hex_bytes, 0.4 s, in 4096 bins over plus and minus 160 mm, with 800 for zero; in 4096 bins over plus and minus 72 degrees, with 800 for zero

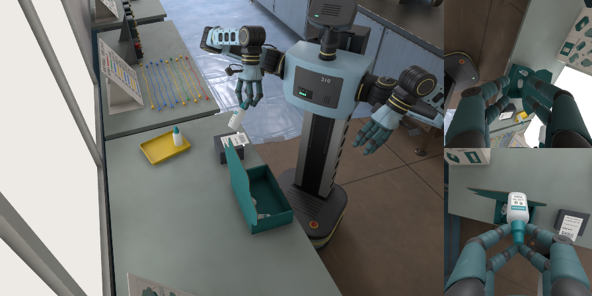R 52 655 918, -8 92 -38, -45 31 84, 18, tips 19 -17 131, 19 18 131, -19 7 127, -19 -7 127. L 383 673 698, -45 88 -16, -67 -46 -58, 26, tips 19 21 131, 19 -21 131, -19 -21 131, -19 20 131. Base. Camera 1820, -4 68 73, 100 6 0

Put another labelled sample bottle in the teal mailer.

73A753D0487F7BA490F808008008008008008008008008008008008008057FD7FF800800800C53800800800800800800800800800800800800800800800
